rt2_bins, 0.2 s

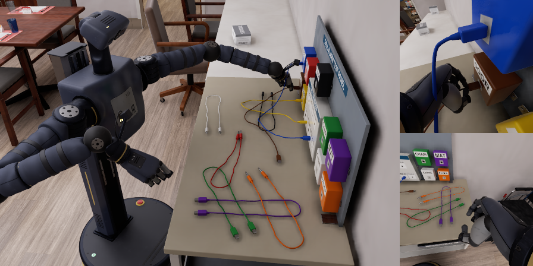R 435 -252 226, 4 50 -86, 100 -7 0, 14, tips 18 26 107, 18 67 108, 6 43 75, -10 40 67, -21 39 59. L 566 759 47, 46 21 -87, 37 -93 -2, 0, tips 15 -37 106, 19 -53 106, 7 -45 65, -10 -42 59, -22 -41 53. Base. Camera 947 -913 941, -40 72 -57, 88 47 -4

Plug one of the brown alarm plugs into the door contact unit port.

0 128 128 128 128 128 128 216 128 128 128 128 128 128 128 128 128 128 128 128 128 128 128 124 128 128 128 128 128 254 128 127 127 128 129 127 128 128 128 127 128 127 128 128 128 128 128 128
